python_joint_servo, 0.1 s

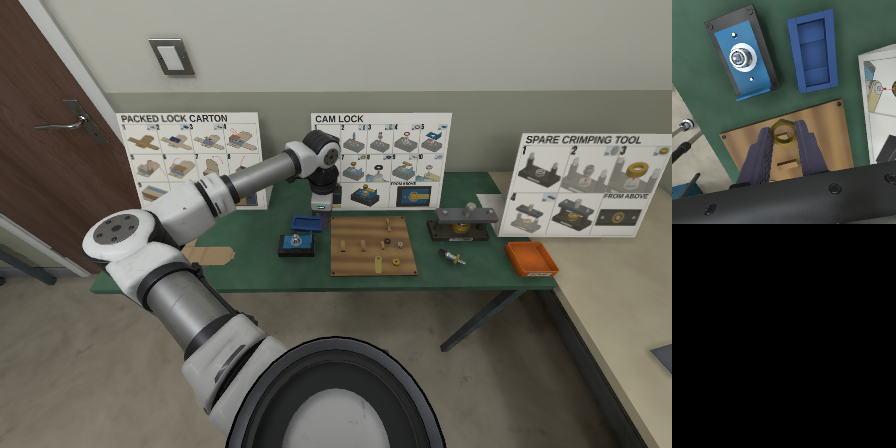R joints -59 90 91 110 90 89 -137, 711 29 100, 0 -1 -100, 100 -7 0, 26. Torso joints 646. Base. Head 0 50. Camera 247 0 633, 64 0 -77, 0 -100 0
arm.servo_j([-1.021, 1.578, 1.584, 1.912, 1.562, 1.553, -2.394])
arm.gripper.move(0.026)
torso.move(0.646)
base.move(0.000, 0.000, 0.000)
head.move(-0.002, 0.872)

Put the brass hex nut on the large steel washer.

arm.servo_j([-1.146, 1.588, 1.585, 1.948, 1.557, 1.552, -2.576])
arm.gripper.move(0.000)
